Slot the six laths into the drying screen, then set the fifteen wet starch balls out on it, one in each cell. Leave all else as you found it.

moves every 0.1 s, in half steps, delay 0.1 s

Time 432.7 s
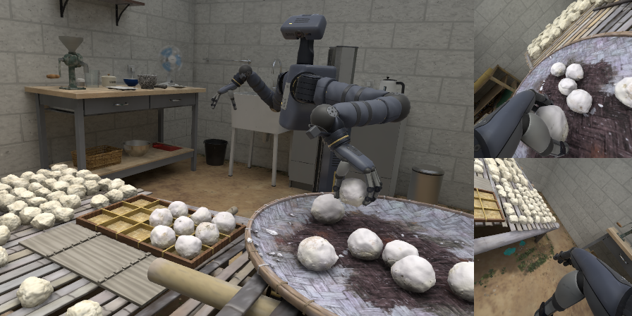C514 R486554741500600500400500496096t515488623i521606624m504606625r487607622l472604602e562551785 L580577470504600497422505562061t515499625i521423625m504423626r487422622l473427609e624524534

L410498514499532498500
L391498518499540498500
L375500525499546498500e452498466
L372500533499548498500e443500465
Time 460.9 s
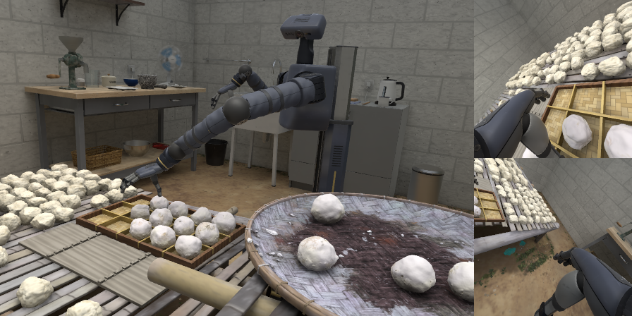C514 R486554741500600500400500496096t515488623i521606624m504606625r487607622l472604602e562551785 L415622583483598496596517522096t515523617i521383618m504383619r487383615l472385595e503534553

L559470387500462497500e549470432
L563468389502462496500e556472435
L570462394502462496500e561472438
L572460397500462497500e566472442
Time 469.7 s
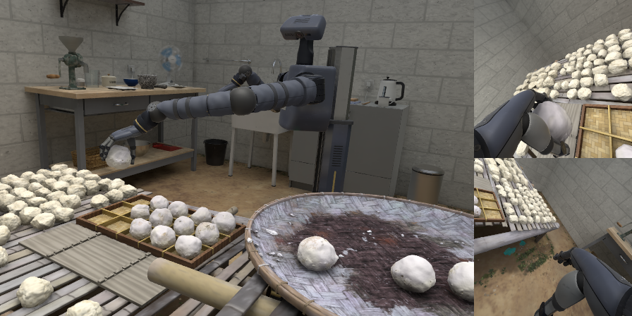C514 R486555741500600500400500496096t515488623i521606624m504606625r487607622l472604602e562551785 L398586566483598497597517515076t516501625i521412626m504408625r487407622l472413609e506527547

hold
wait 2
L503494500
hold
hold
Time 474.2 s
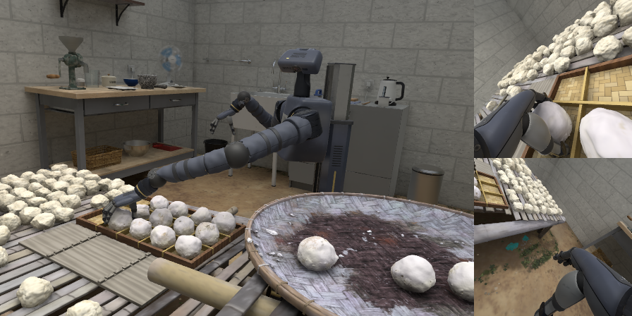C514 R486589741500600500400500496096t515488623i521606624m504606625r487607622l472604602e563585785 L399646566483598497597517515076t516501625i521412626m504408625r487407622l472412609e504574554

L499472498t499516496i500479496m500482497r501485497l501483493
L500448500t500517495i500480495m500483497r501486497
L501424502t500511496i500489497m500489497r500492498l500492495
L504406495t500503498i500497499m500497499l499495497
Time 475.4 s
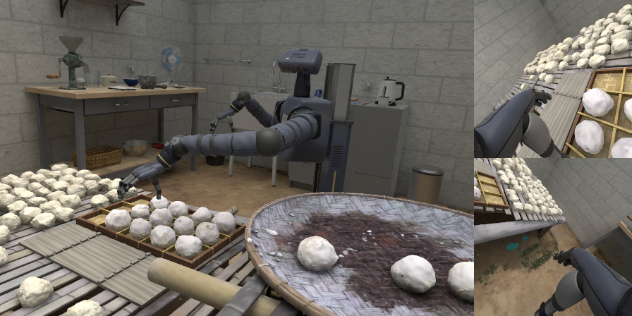C514 R486589741500600500400500496096t515488623i521606624m504606625r487607622l472604602e562585785 L425611543485599494591516537096t515517620i521389621m504388622r487388619l472391599e528556527

L594458418502478496500
L594456418502476496500
L592454420502476496500
L594454418502478496500
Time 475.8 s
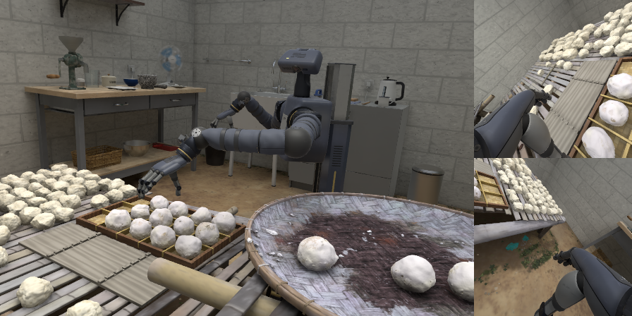C514 R486589741500600500400500496096t515488623i521606624m504606625r487607622l472604602e562585785 L446601525488599493584514553096t515517620i521389621m504388622r487388619l472391599e547552518

L592452420500478497500
L592452420500478497500
L592452420502478496500
L591454418502478496500
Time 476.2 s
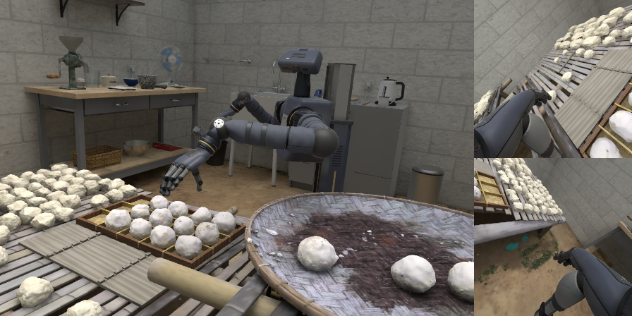C514 R486589741500600500400500496096t515488623i521606624m504606625r487607622l472604602e562585785 L466591507491599492574512566096t515517620i521389621m504388622r487388619l472391599e567551515

L592458420502478499500
L594458418502476499500e569508505
L595460417500476497500e560512509
Re500500500 L594466416500476497500e553512510
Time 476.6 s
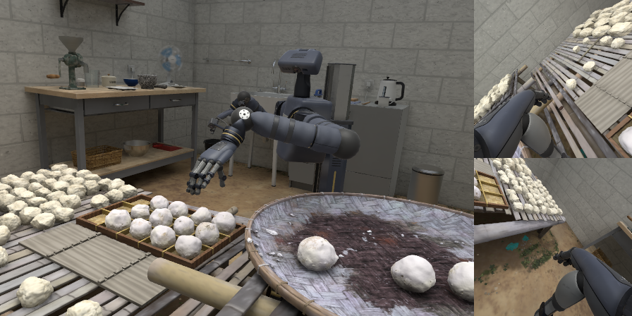C514 R487589741500600500400500496096t515488623i521606624m504606625r487607622l472604602e562585785 L486581490494599492562510578096t515517620i521389621m504388622r487388619l472391599e583551515

L594470416502476499500e550510512
L597476416502476499500
L597484416502478499500
L596490414500478497500
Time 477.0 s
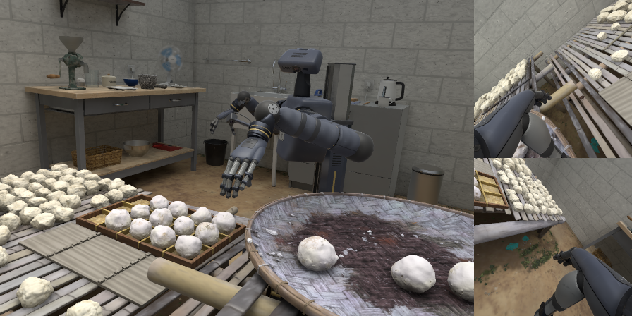C514 R487589741500600500400500496096t515488623i521606624m504606625r487607622l472604602e563585785 L507575471496600493547509588096t515517620i521389621m504388622r487388619l472391599e594553518

L597496413500476497500
L598500415502474499500
L600500413502476499500e519506508
L597500416502476499500e507506502
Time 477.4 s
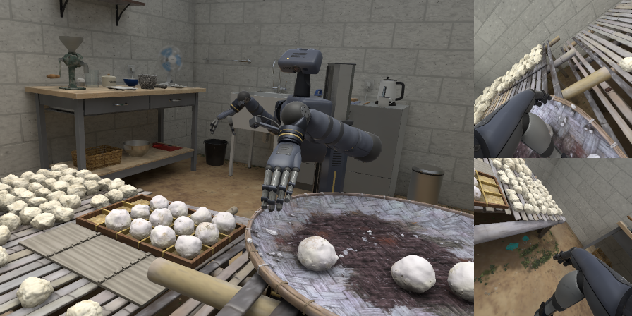C514 R486589741500600500400500496096t515488623i521606624m504606625r487607622l472604602e563585785 L529575453498600494531507595096t515517620i521389621m504388622r487388619l472391599e601554520

L587504423502478499500
L574510436502482499500
L547522459500488500500
L521530481
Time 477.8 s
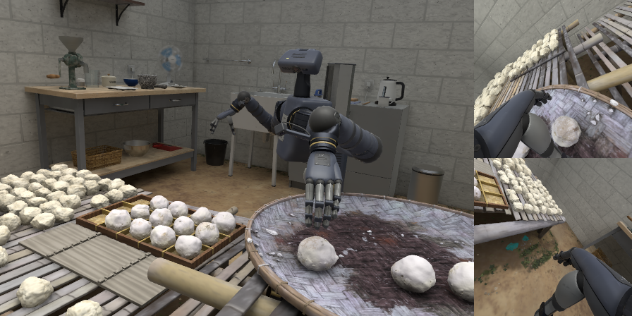C514 R486589741500600500400500496096t515488623i521606624m504606625r487607622l472604602e562585785 L547576437499600496516504599096t515517620i521389621m504388622r487388619l472391599e602554521

L506522495499498498500
hold
hold
hold
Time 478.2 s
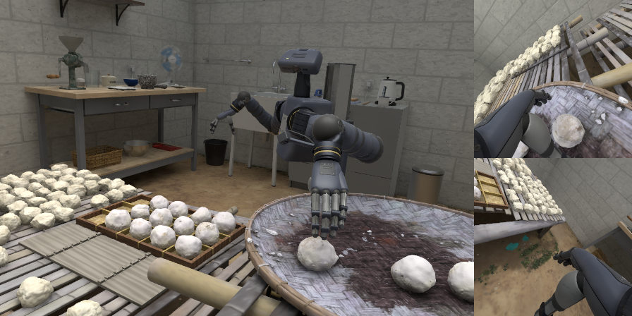C514 R486589741500600500400500496096t515488623i521606624m504606625r487607622l472604602e562585785 L548580436500600495515505599096t515517620i521389621m504388622r487388619l472391599e603555521

hold
hold
hold
L497500500
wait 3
L499530498t500494504i500508504m500508503r500508503l500507505
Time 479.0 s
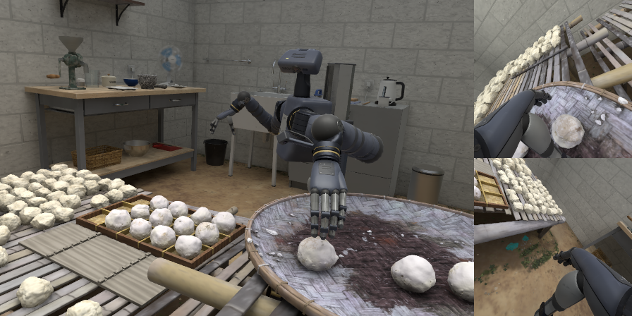C514 R486589741500600500400500496096t515488623i521606624m504606625r487607622l472604602e562585785 L548580436500600495515505599096t515517620i521389621m504388622r487388619l472391599e603555521

L498562497t500490504i500511504m500512503r500511503l500510506
L500580497t500490504i500512503m500511502r500511502
L502580499t500490502i500509501m500510501r500511500l501507504e509518506
L500562500t500494501i500512500m500513500r500512500l500503502
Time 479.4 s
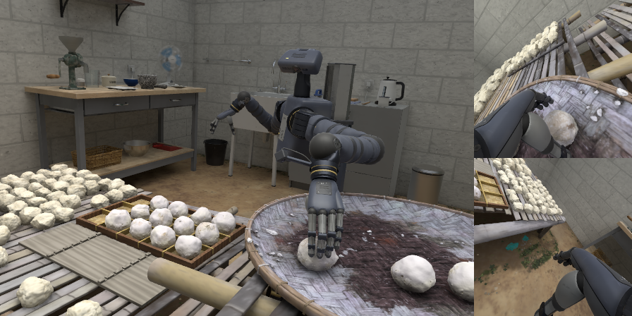C514 R486589741500600500400500496096t515488623i521606624m504606625r487607622l472604602e562585785 L548593435500600495515505599092t515508624i521401625m504400625r487400622l472400605e604556522

L498540501i500512500m500512500r500512500
L501520502t500492500i500512500m500512500r500513500l500505502
Lt500489500i500505500m500506500r500505500l501510503
Lt500490500i500505500m500505500r500505500
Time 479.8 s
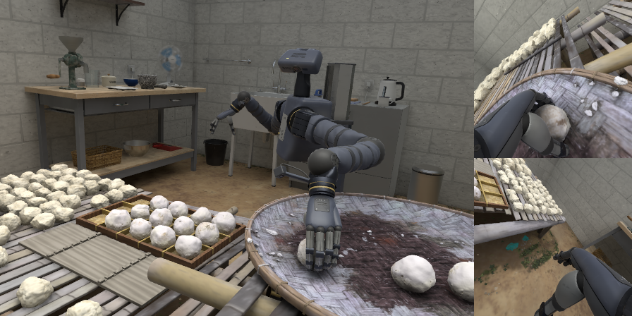C514 R486589741500600500400500496096t515488623i521606624m504606625r487607622l472604602e563585785 L547601435500600495515505599070t515499625i521415625m504413625r487415621l472405607e605558522

Lt500490500i500505500m500505500r500504500l500509501
Lt499502500r500505500l500507500
Li500505500m500505500r500505500l500506500
Lt499502500i500505500m500505500
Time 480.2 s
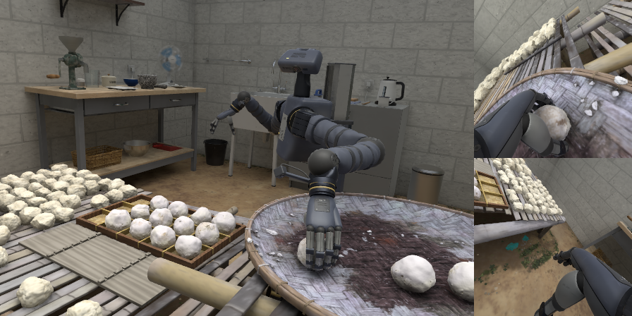C514 R486589741500600500400500496096t515488623i521606624m504606625r487607622l472604602e563585785 L548601435500600495515505599067t515499624i521417625m504415626r487417622l473417609e605558522

Lm500505500r500504500
Lt500495501i500501500m500501500r500504500l500502500
Lt500490501i500503500m500502500r500504500
Lt500485500i500506499m500503499
Lt500486500
L500498500t500487500r501504500l500501500
L500486500t500487500i500507499m500505499r501506500l500502500
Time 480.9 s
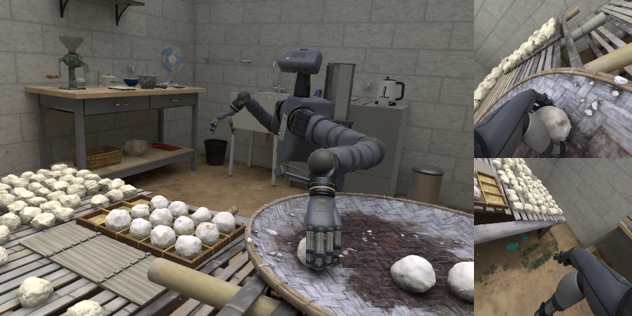C514 R486589741500600500400500496096t515488623i521606624m504606625r487607622l472604602e563585785 L548601435500600495515505599063t516497624i521420625m504418625r487419622l473421609e605558522

L500466500
L498434501t499487500l500502500
L498408501r500502499
L498402501t499487500i499507500r500503499
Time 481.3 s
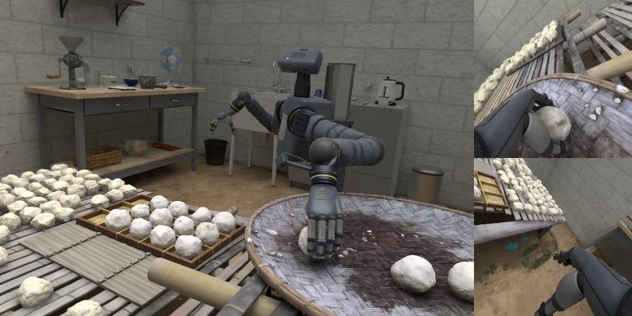C514 R486589741500600500400500496096t515488623i521606624m504606625r487607622l472604602e563585785 L548591435500600495515505599062t517497624i521421625m504419625r487420622l473423609e605557522

L498412501r501502499l500501500
L500448500500500500500t499487500m500505500
L500480500r501502500
Lr500502500
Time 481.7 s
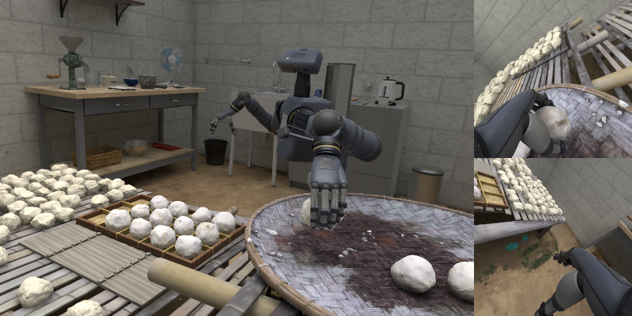C514 R486589741500600500400500496096t515488623i521606624m504606625r487607622l472604602e563585785 L547577436499600495515505599061t517496624i521421625m504419625r487420622l472424609e602553521

Lt499486500i500507499l500501500
L498498504
L479498519500504500500m501505499e501506502
L456498534498508501500e501506502
